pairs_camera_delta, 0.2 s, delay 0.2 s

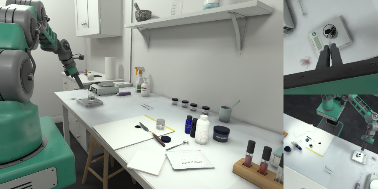R -374 -49 1077, 24 79 56, 45 42 -79, 8. Camera 348, 4 -97 -24

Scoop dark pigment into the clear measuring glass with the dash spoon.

position x=+11 y=-4 z=-2 rotation rx=+1.1 ry=-4.2 rz=+17.9 grip=-7
